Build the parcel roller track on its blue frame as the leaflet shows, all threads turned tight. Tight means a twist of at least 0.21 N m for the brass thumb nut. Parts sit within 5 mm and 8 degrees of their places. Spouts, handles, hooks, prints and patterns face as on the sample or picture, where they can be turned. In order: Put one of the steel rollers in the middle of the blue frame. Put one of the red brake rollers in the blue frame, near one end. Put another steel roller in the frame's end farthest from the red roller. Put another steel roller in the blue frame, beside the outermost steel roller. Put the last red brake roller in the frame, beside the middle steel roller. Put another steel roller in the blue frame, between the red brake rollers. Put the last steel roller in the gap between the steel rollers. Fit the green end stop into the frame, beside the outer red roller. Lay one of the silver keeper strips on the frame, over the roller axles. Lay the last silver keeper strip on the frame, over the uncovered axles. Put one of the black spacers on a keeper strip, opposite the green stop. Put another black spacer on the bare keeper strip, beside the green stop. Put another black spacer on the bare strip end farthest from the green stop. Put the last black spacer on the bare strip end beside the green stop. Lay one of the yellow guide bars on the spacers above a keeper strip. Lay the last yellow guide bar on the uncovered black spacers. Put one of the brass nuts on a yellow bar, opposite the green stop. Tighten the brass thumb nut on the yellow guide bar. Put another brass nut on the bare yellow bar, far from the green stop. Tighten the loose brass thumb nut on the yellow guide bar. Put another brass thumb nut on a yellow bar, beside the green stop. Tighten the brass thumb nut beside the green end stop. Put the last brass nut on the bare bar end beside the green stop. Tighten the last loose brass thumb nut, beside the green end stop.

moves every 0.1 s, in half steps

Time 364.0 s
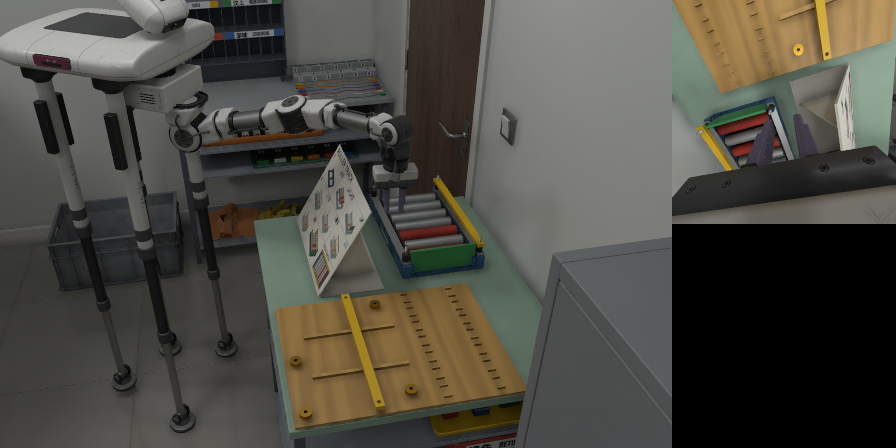C533 R535730620500600500401500488027e468684683

B530459507
B531457508
B531456508
B532455508
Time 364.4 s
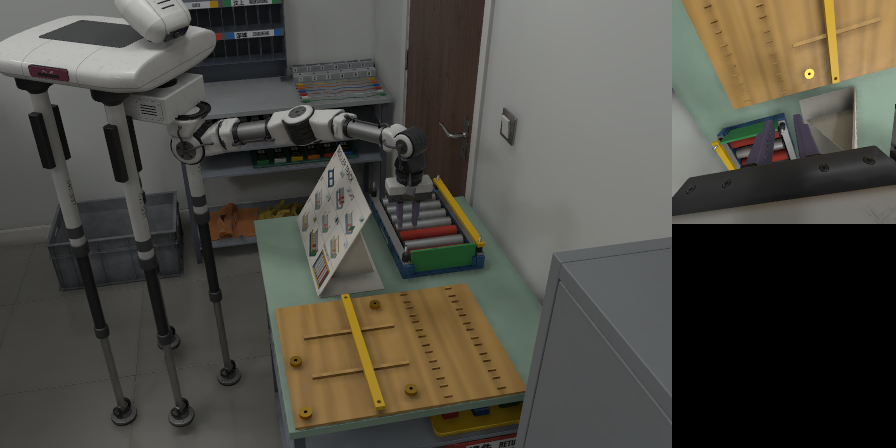C533 R542730603500600500401500485027e474685665

B532456507
B531457507
B529459507
B527462507
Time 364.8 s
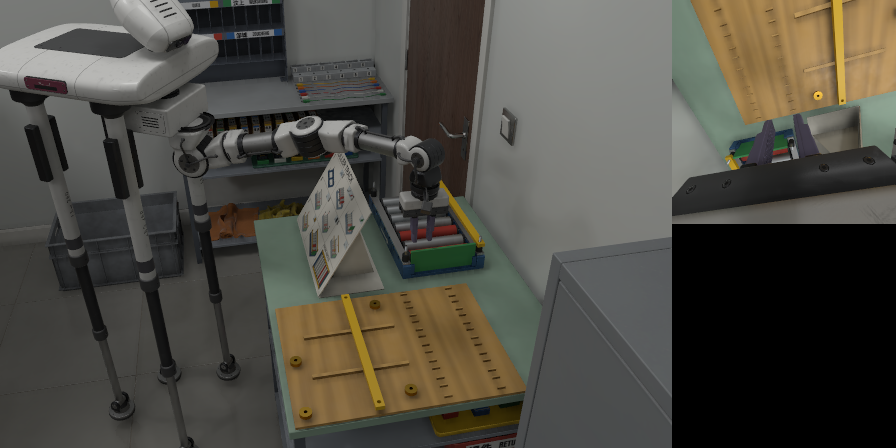C533 R550730586500600500401500483027e480685647

B525465506
B523469506
B519473505
B516478504
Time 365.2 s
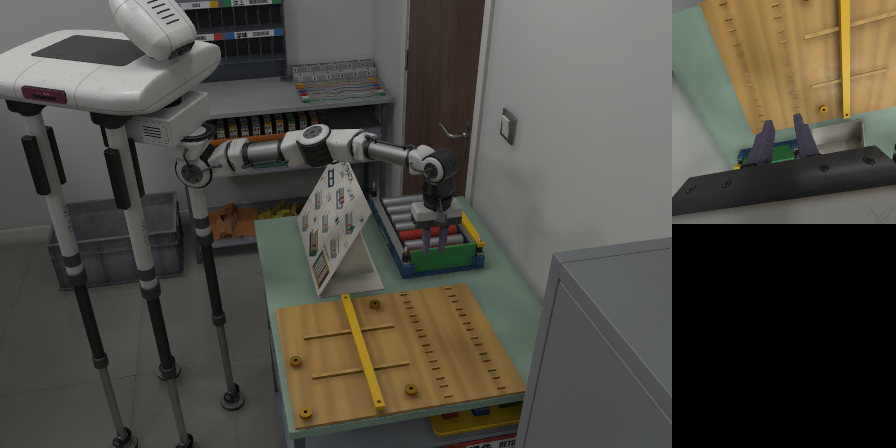C533 R555730576500600500402500482027e485685633

B512483503
B508489502
B504494501
hold
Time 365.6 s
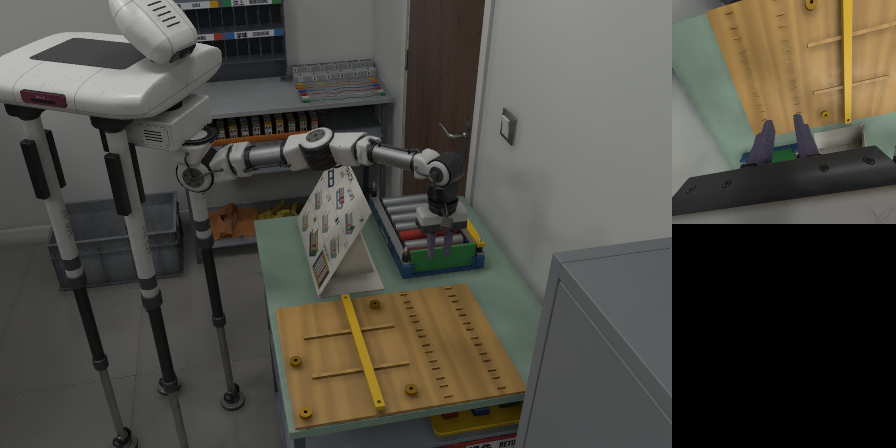C533 R557730571500600500402500481027e487685628

hold
hold
hold
R485500494500500500503
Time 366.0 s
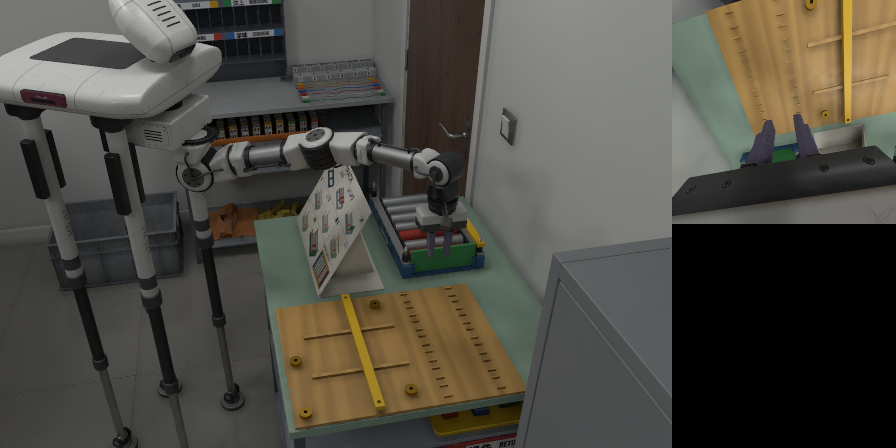C533 R557730571500600500402500481027e487685628

R468502488
R442504477
R420508471
R408516466e501478547
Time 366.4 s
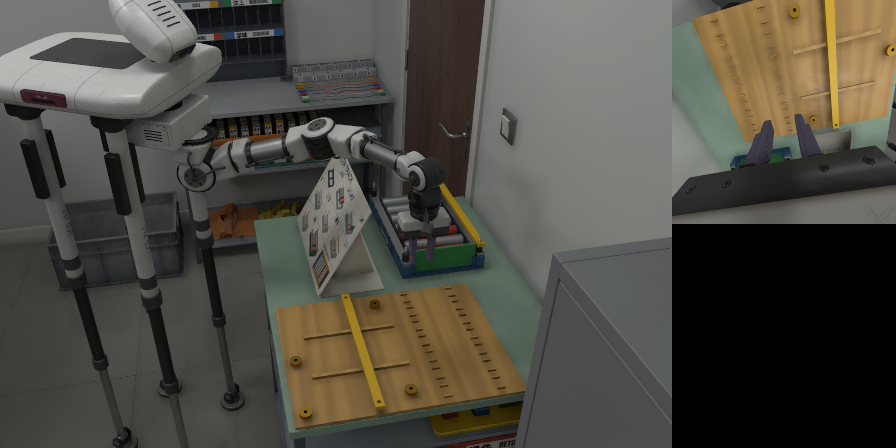C533 R544731566501600500402501481030e488682637

R406524465e499482535
R408536466e501492522
R413548466e503504514
R422562470e505512509
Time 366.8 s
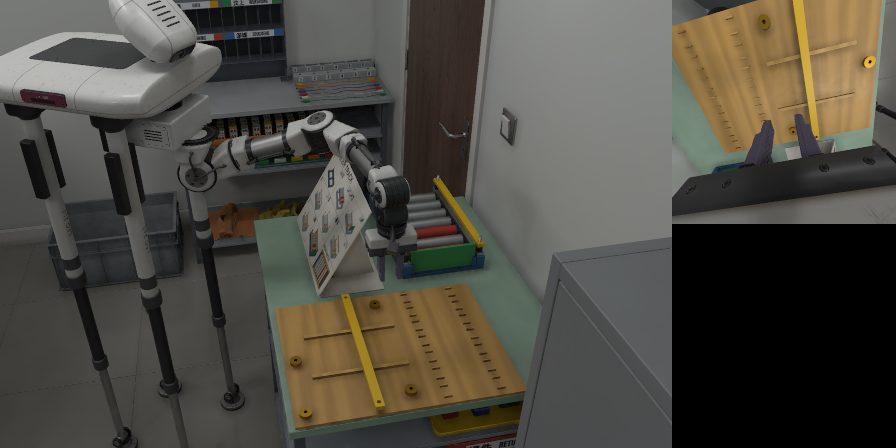C533 R525740559501600500402501481030e488679643

R431572474501502502500e506522503
R443582479e508528498
R453590480e509534495
R463596486e510538492
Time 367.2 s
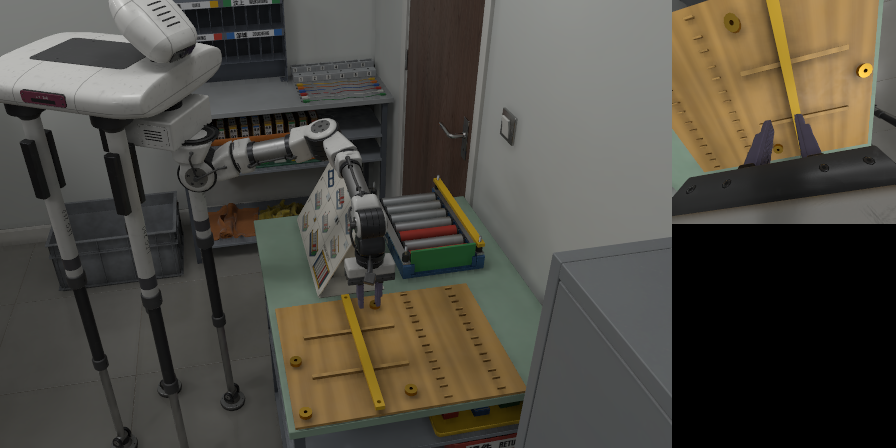C533 R514757555500600501402500482030e490685642

R472598490e510544492
R481600494e509546491
R488596495e507544487
R494574497
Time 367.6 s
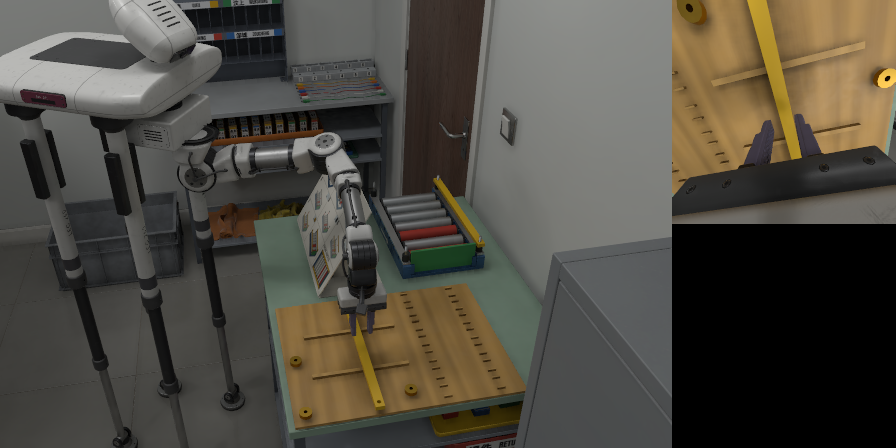C533 R510777554500600501402500482030e491694640

R497548499
R498522501
hold
R500500500
hold
R502502499
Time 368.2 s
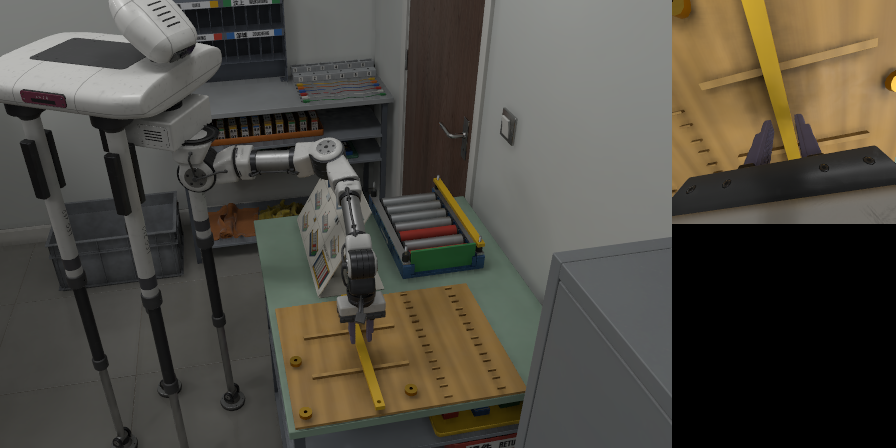C533 R510782554500600501402500482030e492698639

R500512500
R500524500
R500528500
R499526498
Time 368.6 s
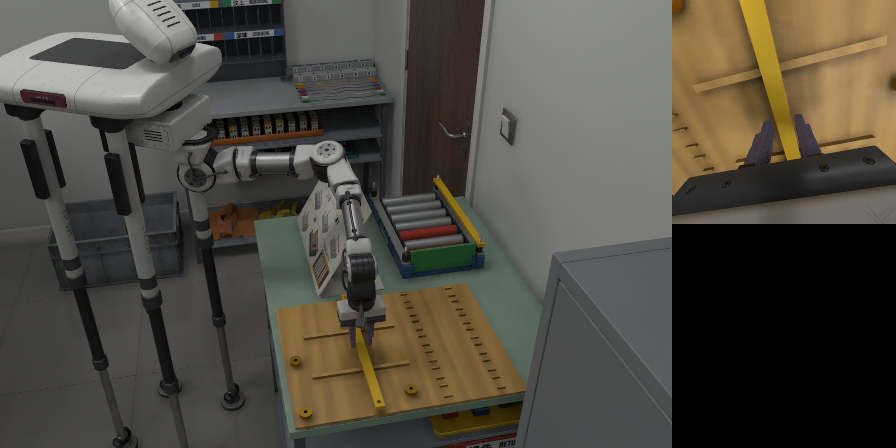C533 R510785554500600501402500482030e492700639

R500516500
hold
hold
R500500500500500500483
hold
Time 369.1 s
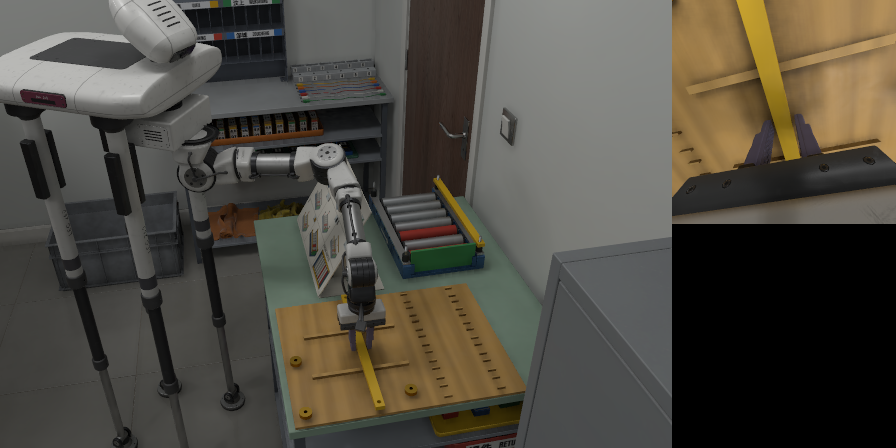C533 R510788554500600501402500482030e492701639

hold
hold
hold
hold
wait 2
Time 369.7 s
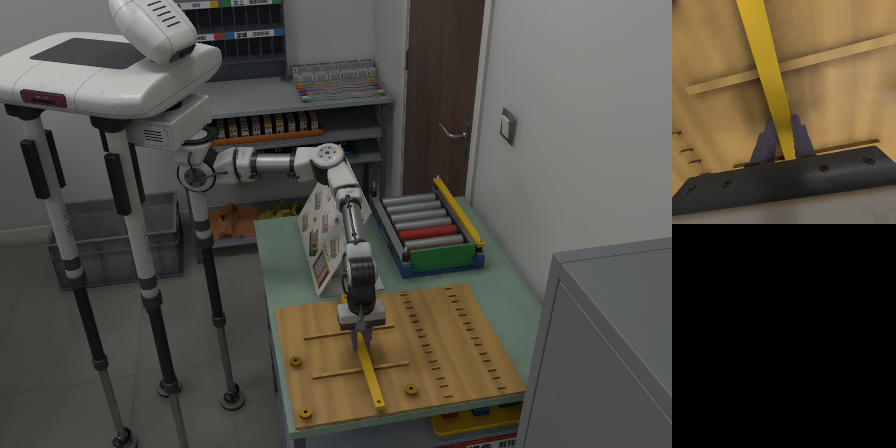C533 R510788554500600501402500482021e492701639

R500486500
R501468502
R508438511e498464517
R517418523e497452527
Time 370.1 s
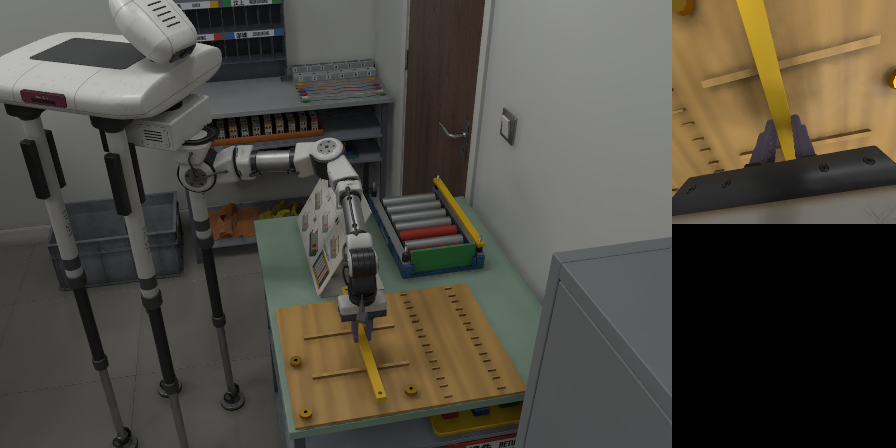C533 R511779555500600501402500482021e492698640

R530414543e495448541
R541424562e495460557
R550440578e494468567
R552452586e491472571
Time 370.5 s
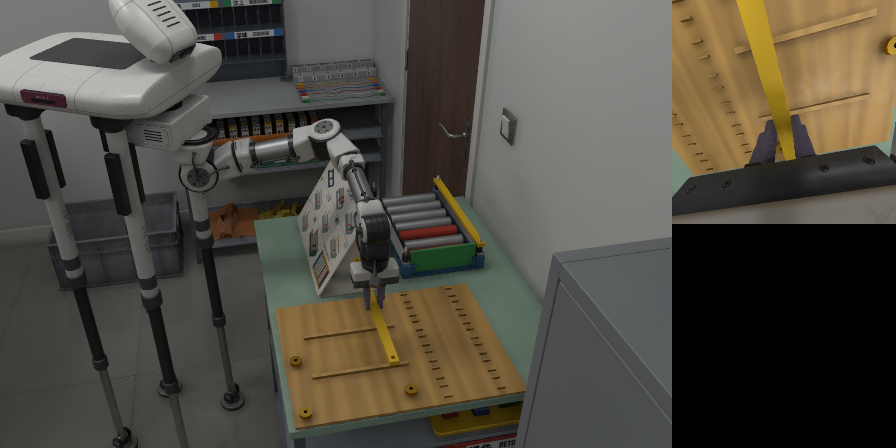C533 R520764569500600500402500482021e491689651

R552466595e490482574
R549474598e488484573
R548482604e486490574
R546486605e483494573
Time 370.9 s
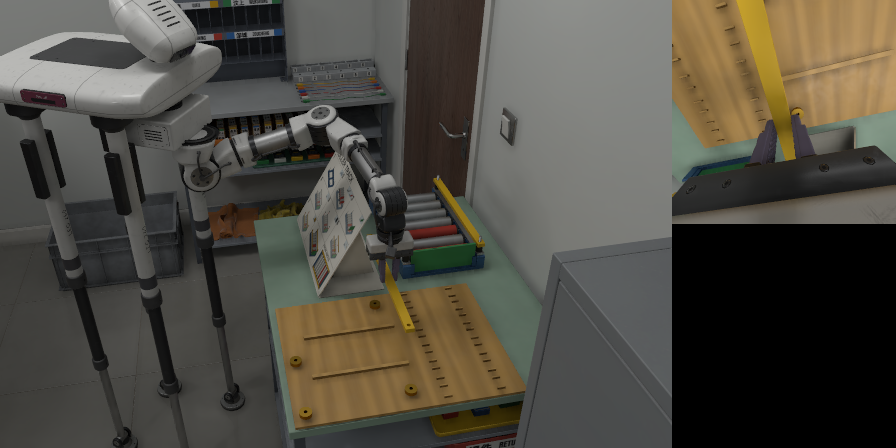C533 R530759589500600500402500482021e488685666

R540492606e480496572
R536496608e477496570
R530496609e473498572
R527498611e470500571
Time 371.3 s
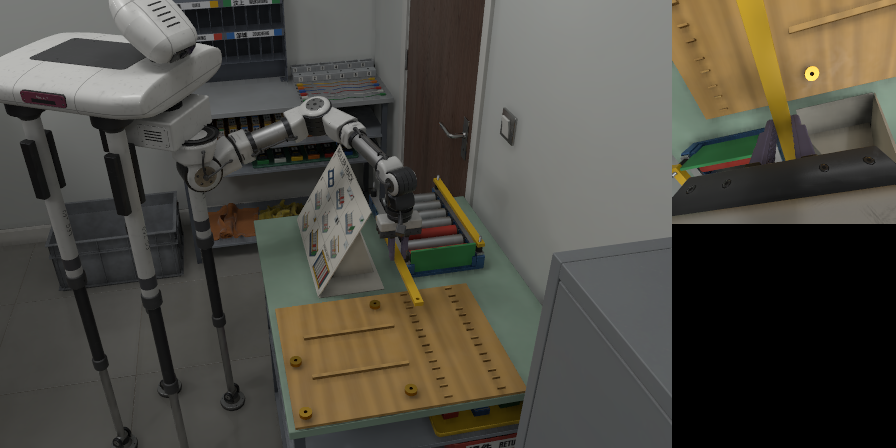C533 R537758612500600500402500482021e484685681

R520500612e469498567
R517500614e466498567
R512500614e464498563
R508500614e459498563
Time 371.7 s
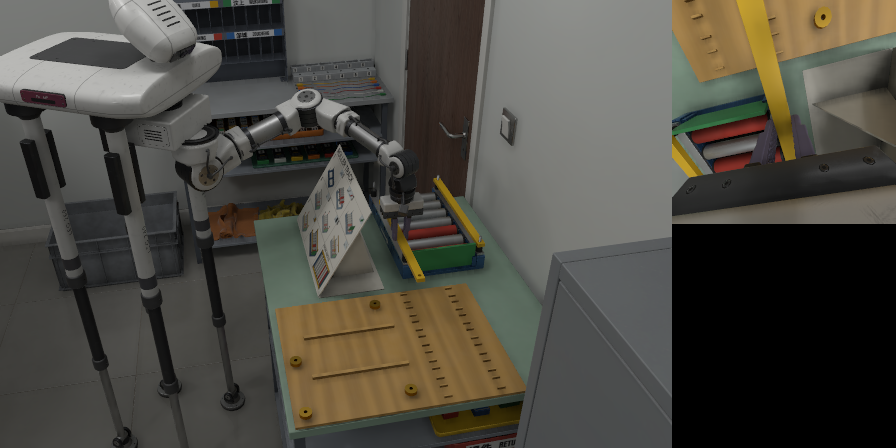C533 R541758632500600500402500482021e477685695

R501500614e458498560
R498498613e453500560
R494500613500498500500e451498556
R489500613e450500555
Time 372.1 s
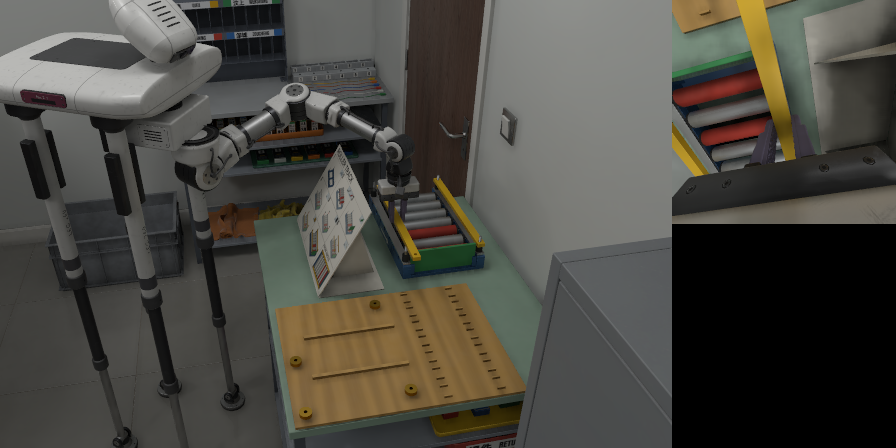C533 R540758659500600500402500482021e467685708

R485504611e450500550
R483510603
R486514578
R489514551
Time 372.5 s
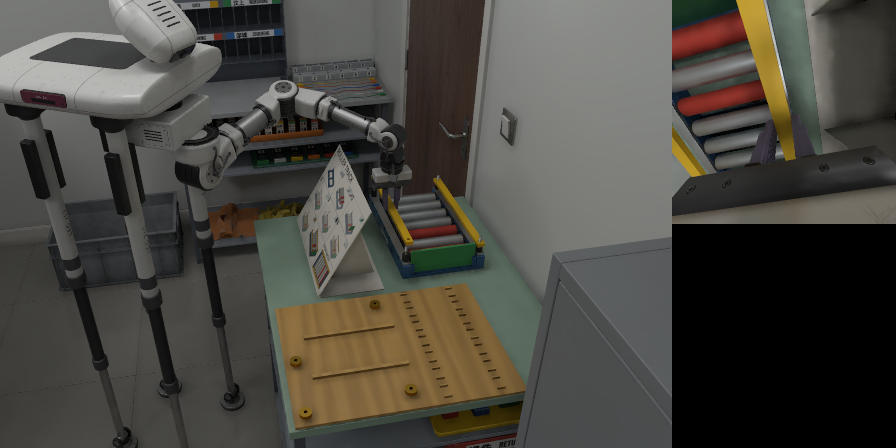C533 R537761678500600500402500481021e458686718

R495508523
hold
R500500500
hold
R500500500
R500504500
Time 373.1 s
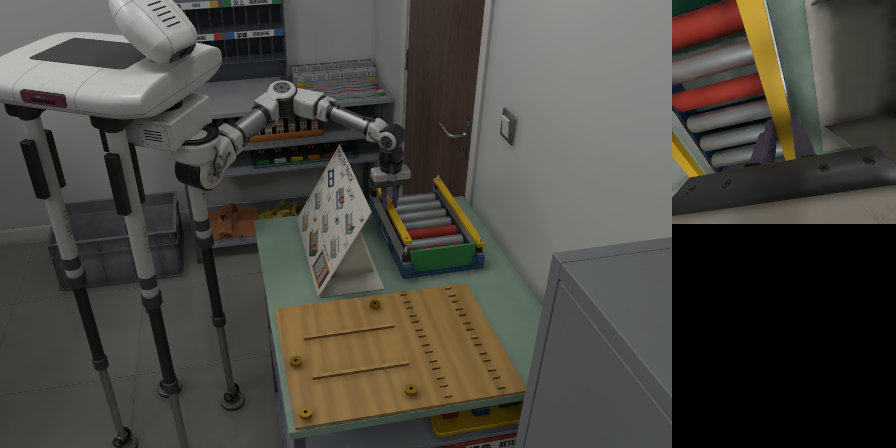C533 R537761680500600500402500481021e456687719

R498508501
R498512501501500502500
R498516501
R500518500
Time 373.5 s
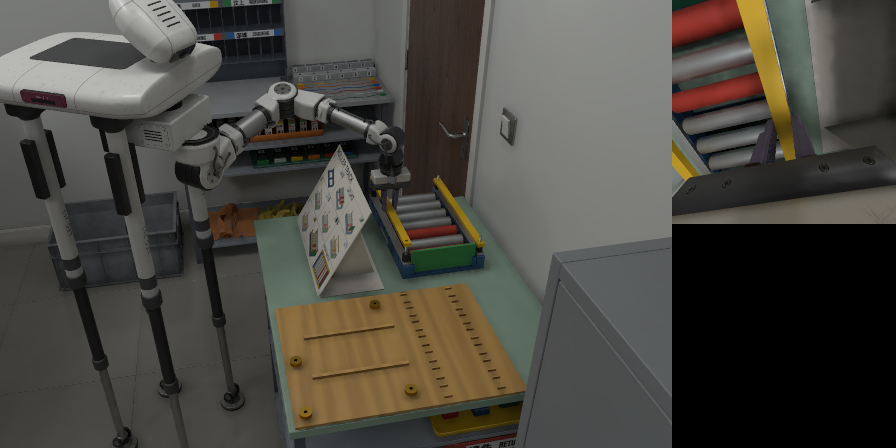C533 R536764680499600501402499481021e457688719

R500516500e502502499
R500512500
R500506500
R500504500
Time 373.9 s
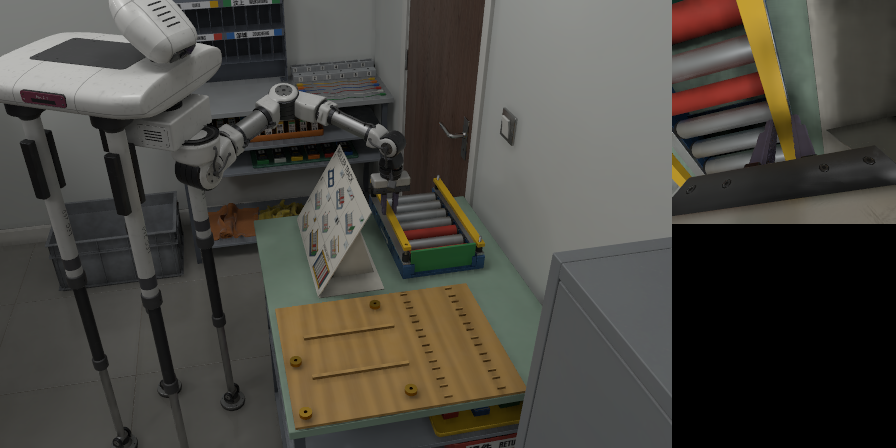C533 R536767680499600501402499481021e457689719

hold
hold
hold
R500502500
R500504500
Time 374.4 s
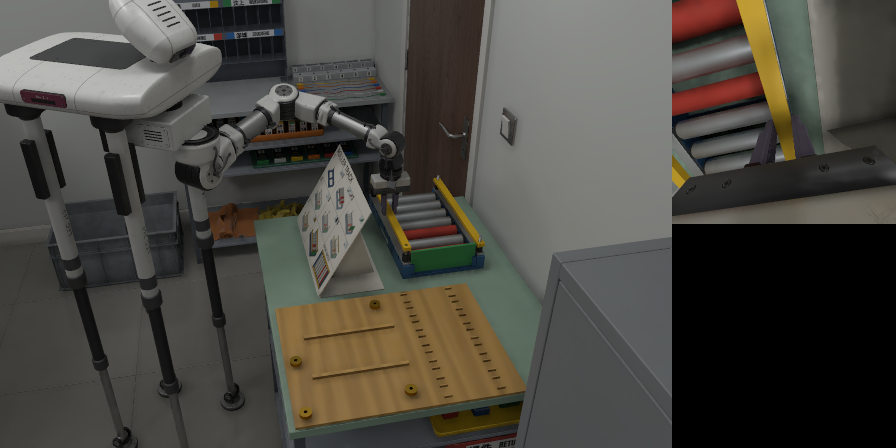C533 R536767680499600501402499481021e457689719

R500508500
R500510500
R500510500
R500508500
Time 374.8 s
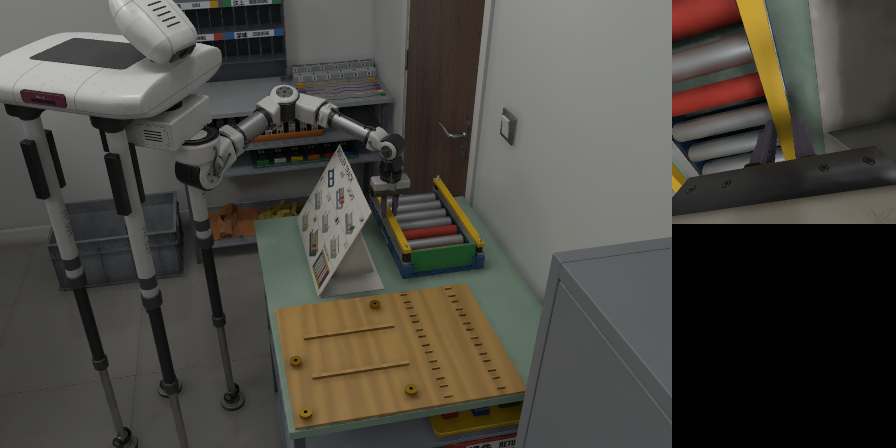C533 R537769680499600501402499481021e457690719

R501504497
hold
R502500499
R503500501
R502500504
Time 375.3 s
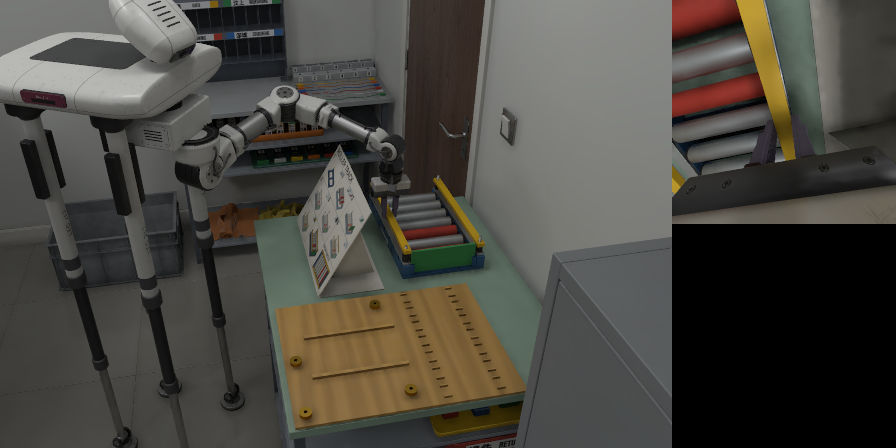C533 R537770680499600501402499481021e458691719

R497500504
R496500502
R496502497
R498504496
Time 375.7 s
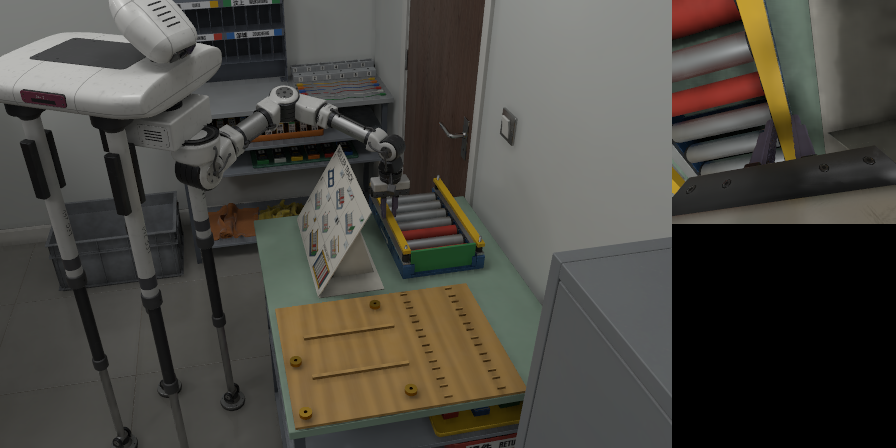C533 R536770680499600501402499481021e457691719

R499508498
R500510500
R501510502
R503506501
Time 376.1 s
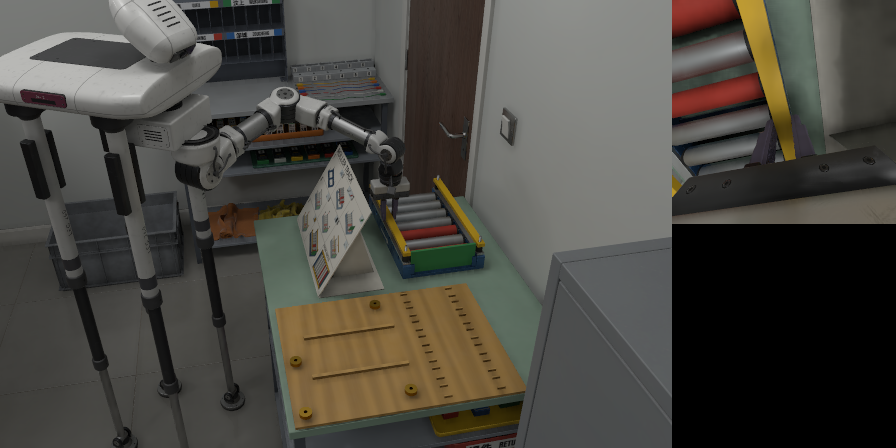C533 R536772680499600501402499481021e458692719

R502502499
hold
hold
R500500500500500500510
R500500500500500500506
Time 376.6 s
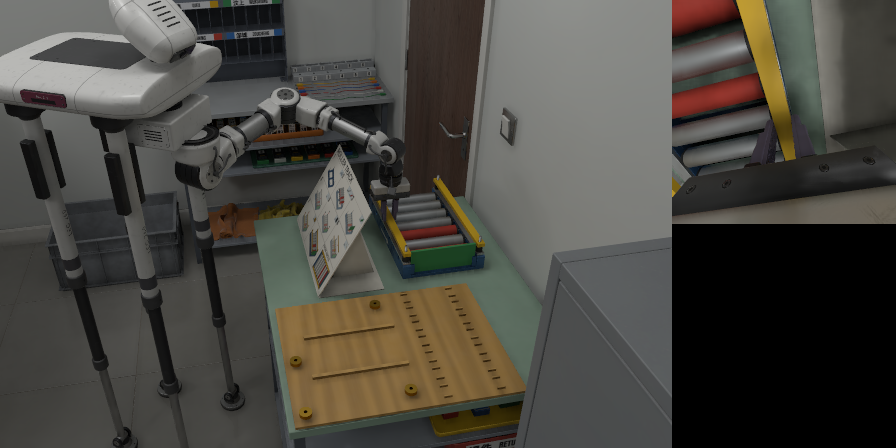C533 R537772680499600501402499481021e458693719

hold
hold
hold
hold
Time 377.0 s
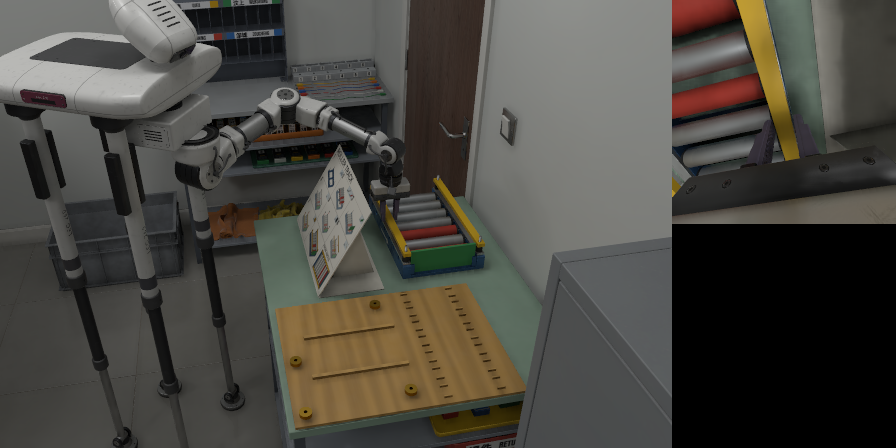C533 R537772680499600501402499481027e458693719

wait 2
R500488496
R502476487500498500514e502482495
R507464462500494500500e512476484
R511462437500488500500e527472469
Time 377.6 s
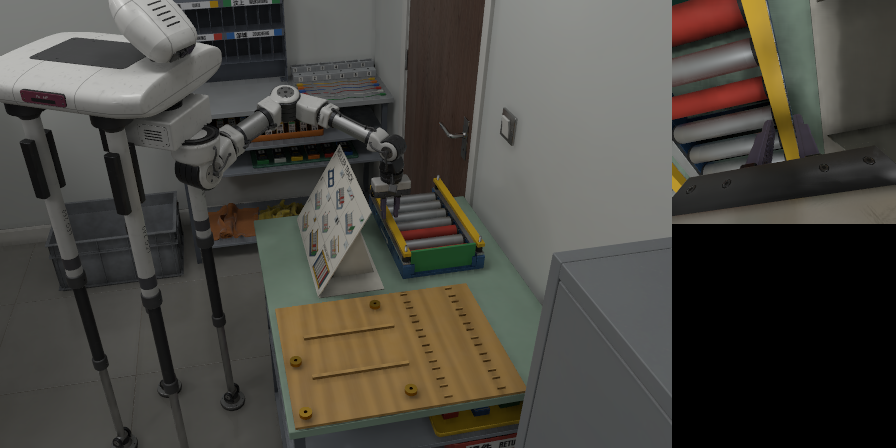C533 R537768677499600501402499479033e459690718

R515470412500486500500
R519482398500484500500
R520490391500484500500
R520494391500484500500e553496439
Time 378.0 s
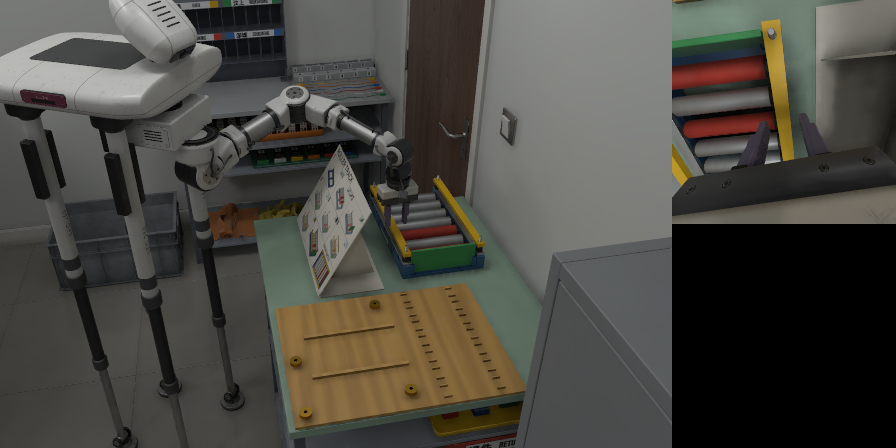C533 R541763656499600501405499469041e468688708

R521494393500484500500e552494433
R520496391500484500500e550498429
R520498391500484500500e548504426
R517500390499484498500e544506426
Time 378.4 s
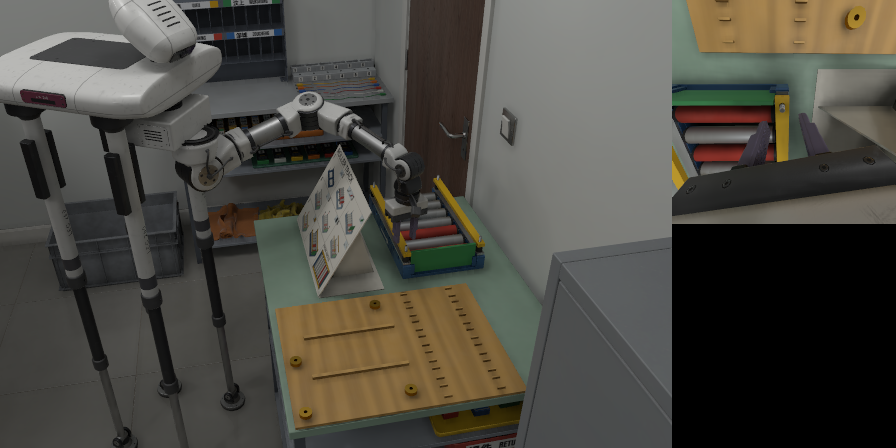C533 R545762634499600501409499458041e479687693

R513500390499484498500e539506426
R508500390500484500500e536506421
R507502391500484500500e533508418
R504504391499484498500e528510418
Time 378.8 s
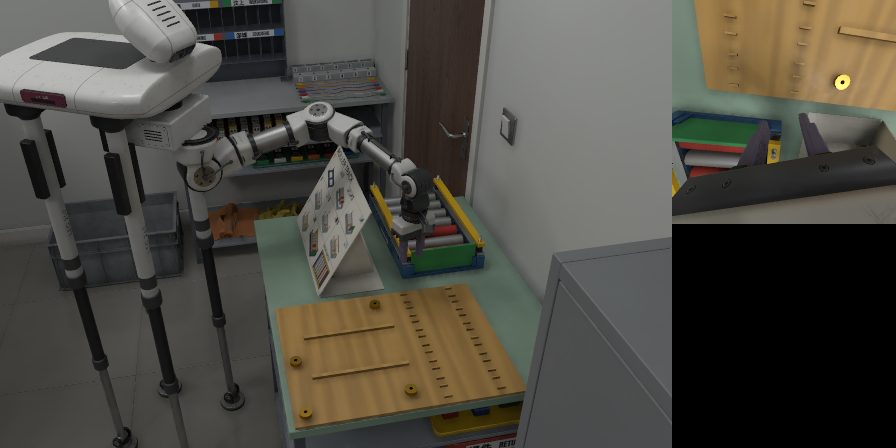C533 R547763611499600501415500448041e486689677

R490502394499484498500e521506427
R472500399500484500500e515500435
R453502407500484500500e508492448
R440504412499482498500
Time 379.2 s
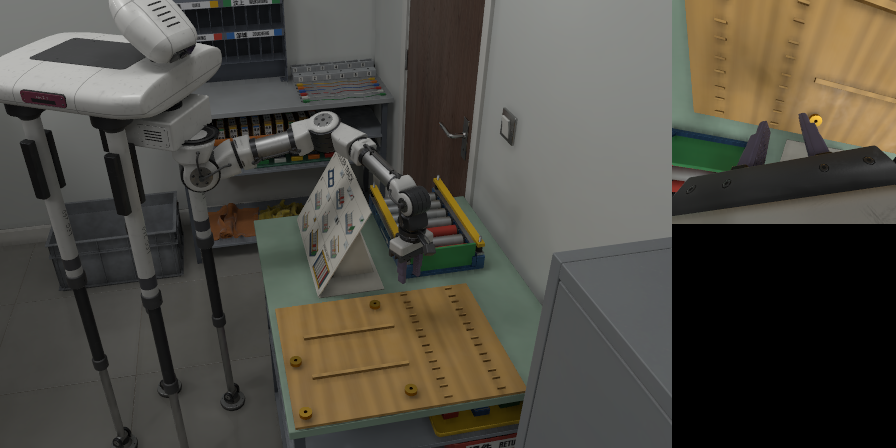C533 R543763592499600501421500439041e490689663

R430504418499482498500
R421506422500484500500e501490465
R415506433500484500500e501488468
R408508441500484500500e499486473
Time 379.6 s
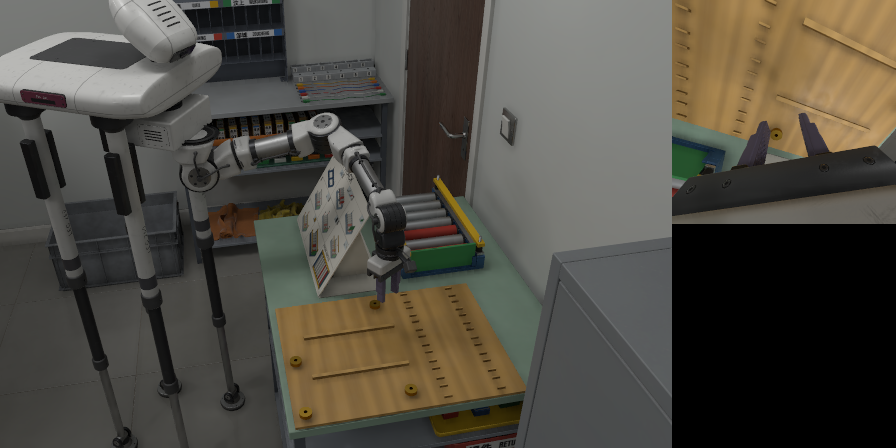C533 R526764574500600501430501429041e490687656

R406508445498484501500e497484474
R404510445498484501500
R404512445501484502500
R404514445500484500500
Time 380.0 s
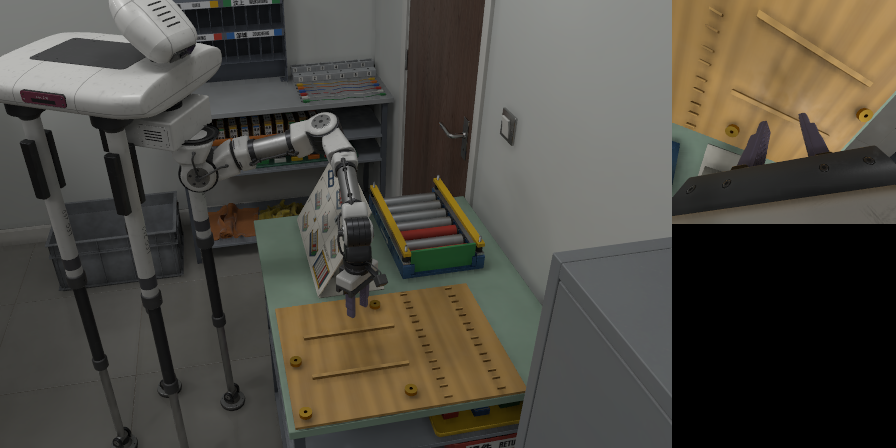C533 R508766564500600500437500422041e490684649

R405516447500484500500e496492452
R405520447500484500500e494492444
R407526446498484501500e494500439
R409534450498484501500e494510439
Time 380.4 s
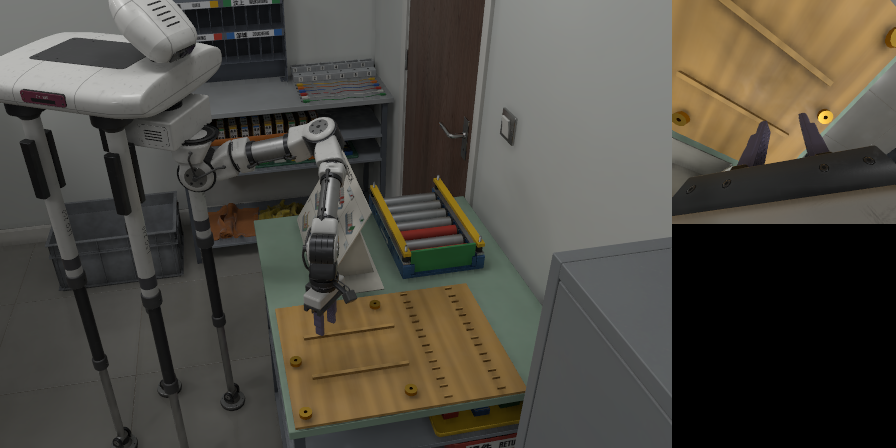C533 R486771552501600500448501415041e489683638

R418544454500484500500e494518439
R428550460500484500500e494524439
R450548471501488502500e496524455
R470538482498492501500
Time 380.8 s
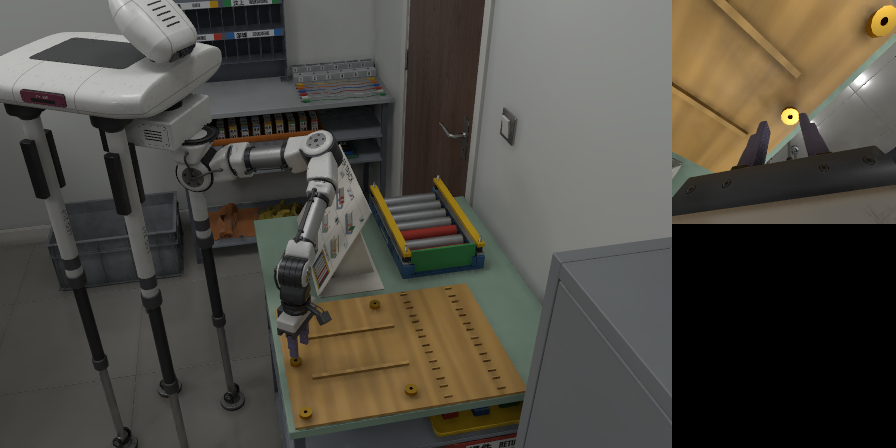C533 R471780544500600501457501410041e488687626

R487522493
hold
hold
hold
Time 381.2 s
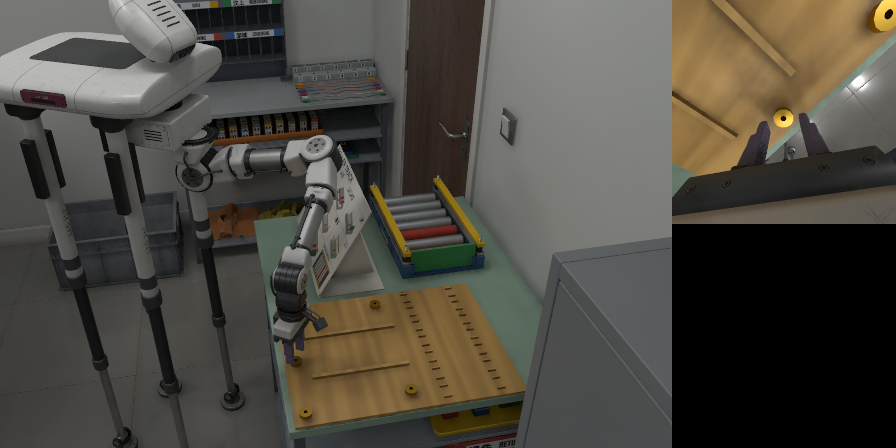C533 R469783543500600500459500409041e488689625

R500512500
R500524500
R500530500
R503526501
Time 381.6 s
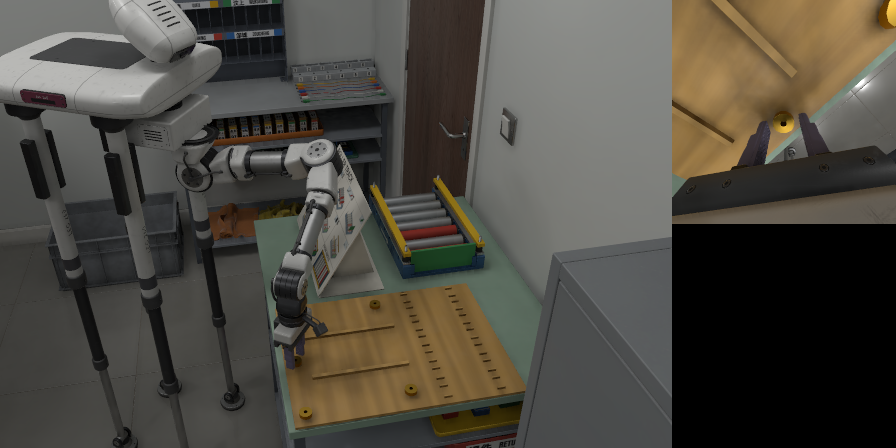C533 R470787543500600500459500409041e488691624

R502516499
hold
hold
R500500500500500500478
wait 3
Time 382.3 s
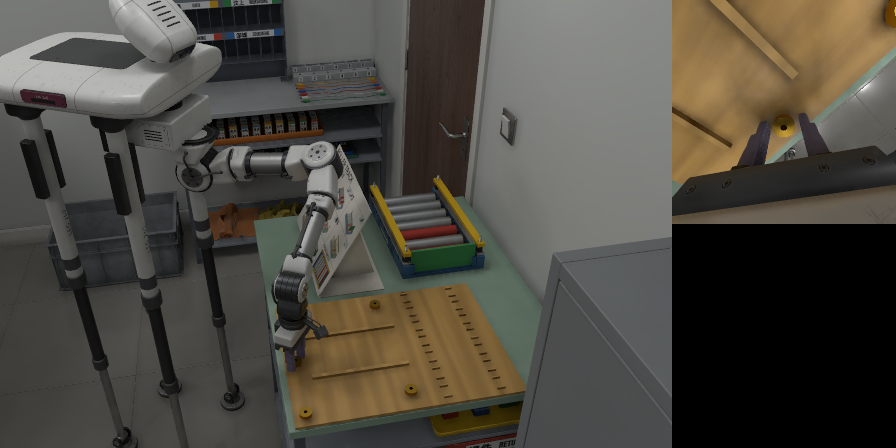C533 R470789543500600500459500409041e488693624

hold
hold
hold
hold
R501486502500498500500
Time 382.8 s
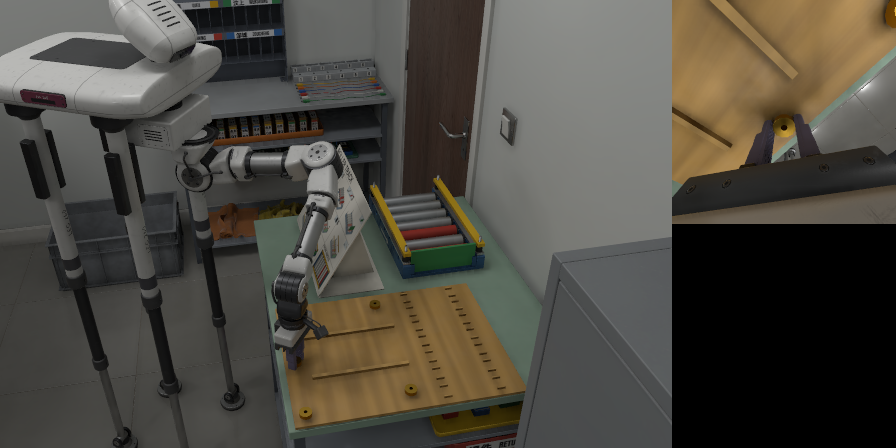C533 R470789543500600500459500409028e488693624

R504468503500496500500e498476508
R515444510500488500500e497462520
R528430521500478500500e498454533
R547428536501470502500e500454550
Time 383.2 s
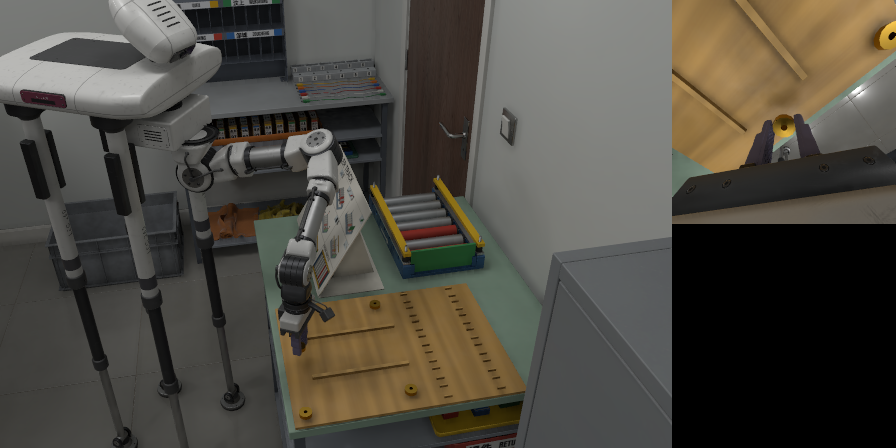C533 R474777546500600500469500405028e488686628

R564436547501464502500e502464563
R575450554500460500500e510494577
R581460560502460499500e509502575
R584468561502460499500e504496569
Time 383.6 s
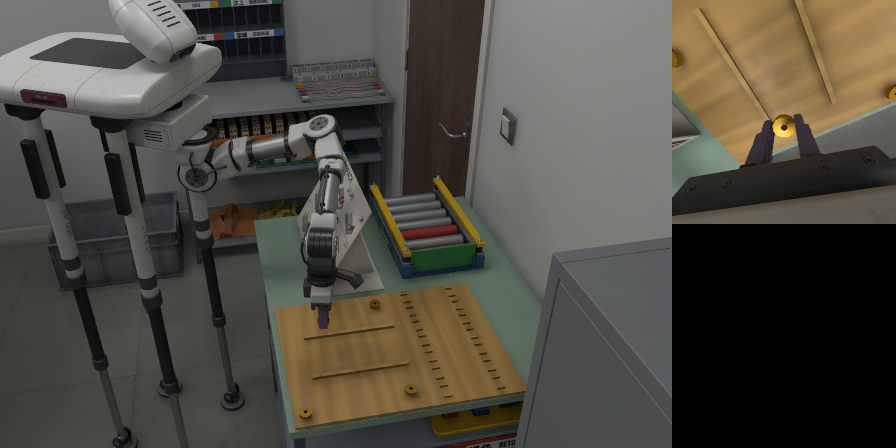C533 R490767557500600500497500400028e489682643

R586472562500460500500e498486558
R586478562500460500500e496486555
R587480564500460500500e494486551
R587484564500462500500e499510553
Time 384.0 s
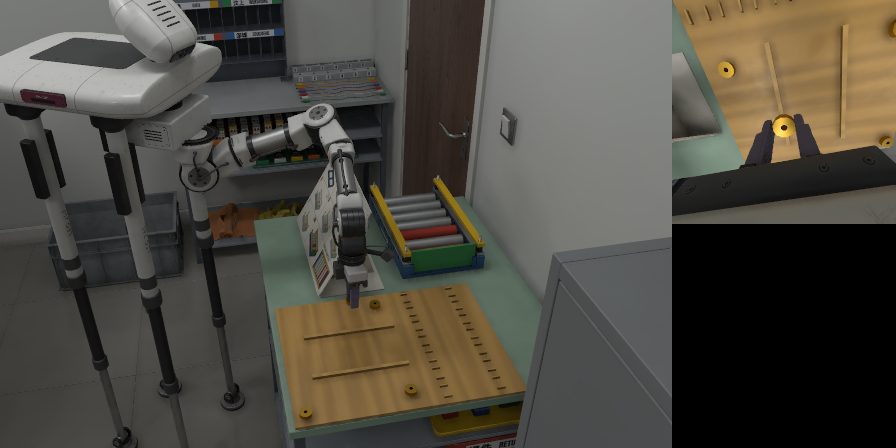C533 R508762570500600500526500403028e488680655

R587484564500462500500e503524551
R586486565500460500500
R587488567502460499500
R581488569502460499500
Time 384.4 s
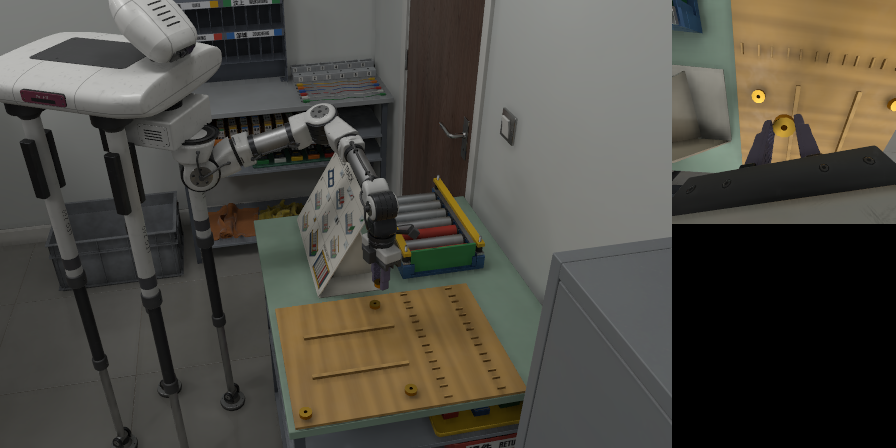C533 R526759584500600500552500414028e488683664

R575488575502460499500e491496534
R564490583499460498500e487492543
R553492592499462498500e484490550
R545492599500460500500e483494553
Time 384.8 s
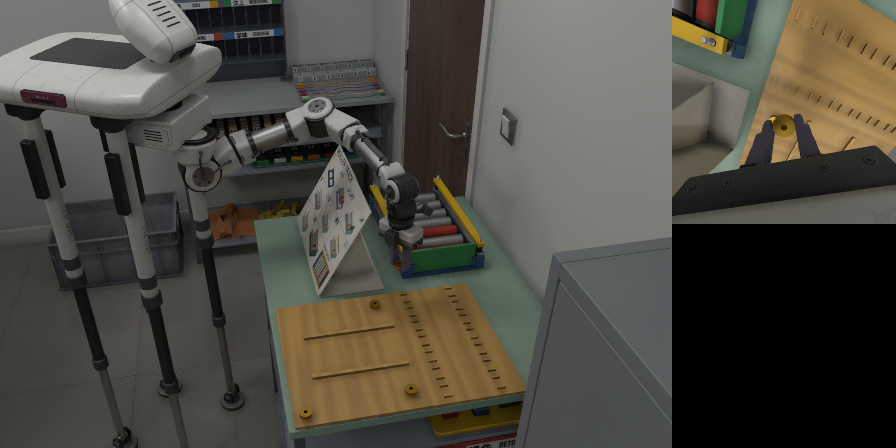C533 R538758601501600500574500432028e486682673

R543492600500460500500e482494551
R535492602500460500500e480490550
R524494601502462499500e474488553
R507494604502462499500
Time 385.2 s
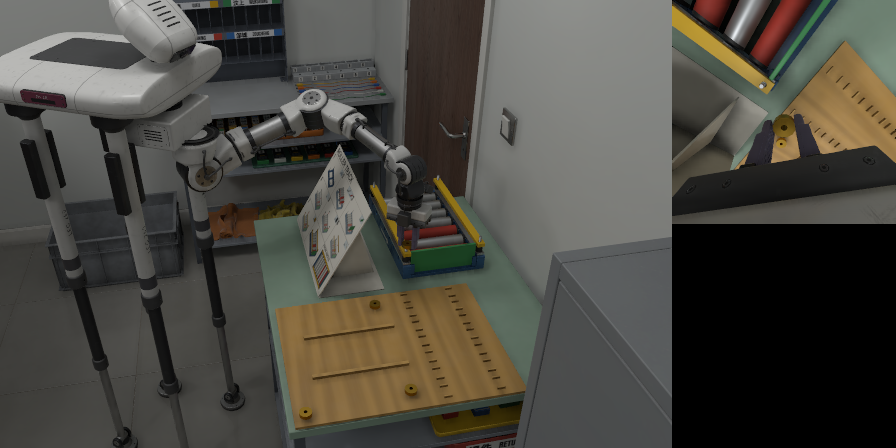C533 R545756620501600500588500453028e482681684

R492496607500460500500e463506577
R484496609500460500500e457508580
R482496608501460502500e454498571
R483496605501460502500e450484559
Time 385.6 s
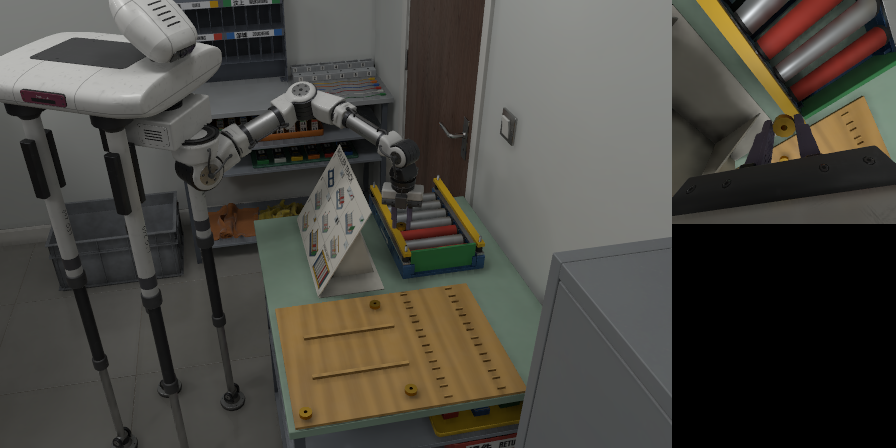C533 R542755645500600501599500484028e473681699

R483496605500460500500e451500561
R482496608500462500500e446518568
R480498609500460500500e447512561
R480498609500460500500e447498549
